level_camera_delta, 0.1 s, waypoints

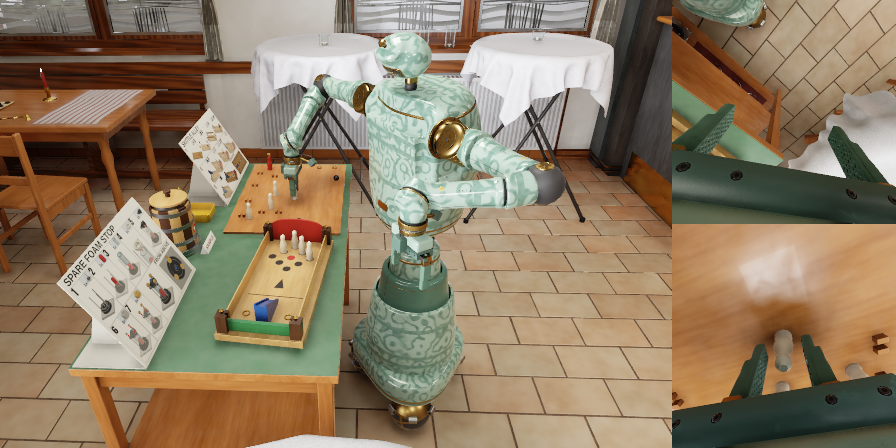R -180 894 1789, 0 100 0, -15 0 -99, 40. L 170 743 1026, 0 100 0, 46 0 -89, 110. Base. Camera 942, -1 51 86, 100 2 0

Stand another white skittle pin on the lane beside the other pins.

R500510500500500501500 L500500500 B500499500
